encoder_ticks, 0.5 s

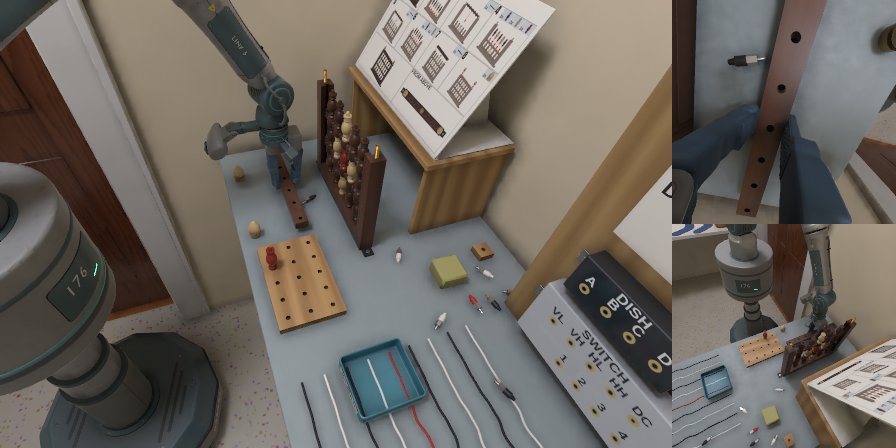R joints -34 56 95 0 29 -72, 508 321 32, -1 0 -100, -96 -28 1, 31. Torso joints 269. Camera 591 -421 690, 6 67 -74, 100 -6 4
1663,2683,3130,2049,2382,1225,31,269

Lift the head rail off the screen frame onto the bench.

1663,2712,3119,2050,2362,1223,22,269
